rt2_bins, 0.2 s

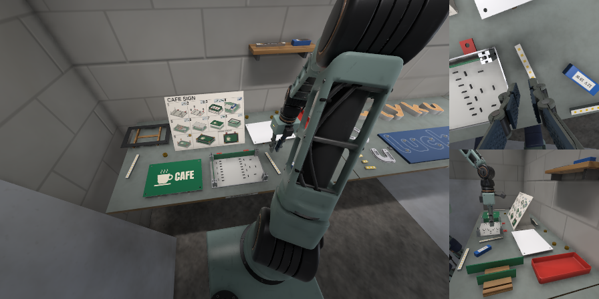R 431 -192 125, 0 2 -100, 0 -100 -2, 18. Base. Head -8 50. Camera -4 124 690, 63 -9 -77, -15 -99 0

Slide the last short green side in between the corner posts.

0 130 89 129 128 128 128 222 128 128 128 128 128
